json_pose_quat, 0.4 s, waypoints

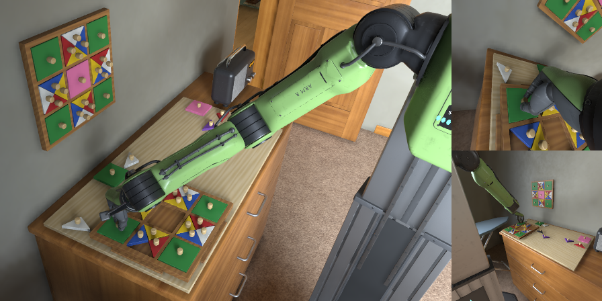R 376 -552 46, 1 -2 -100, -32 -95 1, 2, tips 15 35 124, 15 61 125, 7 43 72, -10 40 64. Base. Camera 785 -18 802, -67 -42 -61, -60 79 11
{"arm": {"position": [0.376, -0.552, 0.046], "rotation": [0.007, 0.987, -0.161, 0.006], "gripper": 0.002, "thumb": [0.015, 0.035, 0.124], "index": [0.015, 0.061, 0.125], "middle": [0.007, 0.043, 0.072], "ring": [-0.010, 0.040, 0.064]}, "base": [0.000, 0.000, 0.000]}

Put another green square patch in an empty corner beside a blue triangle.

{"arm": {"position": [0.375, -0.551, 0.046], "rotation": [0.012, 0.987, -0.163, 0.004], "gripper": 0.003, "thumb": [0.015, 0.033, 0.124], "middle": [0.007, 0.043, 0.073]}, "base": [0.000, 0.000, 0.001]}
